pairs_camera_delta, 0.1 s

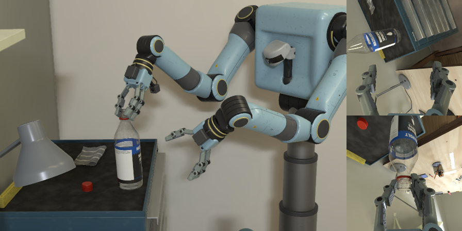R -145 -3 1700, -33 90 -27, 83 14 -55, 29. L 17 120 1609, -64 57 52, 54 81 -23, 104. Camera 732, -2 -96 -27

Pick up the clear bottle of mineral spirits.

R: position x=+0 y=-2 z=+0 grip=-8 | L: position x=-12 y=-4 z=+10 rotation rx=-4.8 ry=+4.8 rz=+7.0
